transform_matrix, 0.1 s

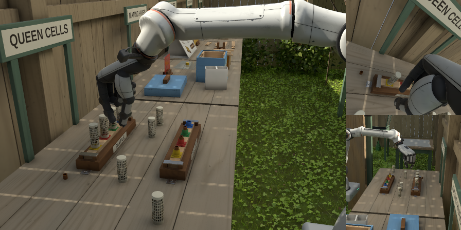R 705 -59 143, 3 -1 -100, 92 -39 4, 5, tips 21 47 177, 22 85 178, 9 62 106, -14 57 94, -31 55 84. Camera 365 719 471, 21 -91 -36, -97 -23 0
matrix: 0.388 0.921 0.033 0.705 0.922 -0.388 -0.015 -0.059 0.000 0.036 -0.999 0.143; gripper: 0.005; thumb: 0.021 0.047 0.177; index: 0.022 0.085 0.178; middle: 0.009 0.062 0.106; ring: -0.014 0.057 0.094; little: -0.031 0.055 0.084

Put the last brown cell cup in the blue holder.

matrix: 0.482 0.875 0.041 0.749 0.876 -0.482 -0.025 -0.018 -0.003 0.048 -0.999 0.131; thumb: 0.021 0.048 0.177; index: 0.022 0.086 0.178; little: -0.030 0.055 0.084
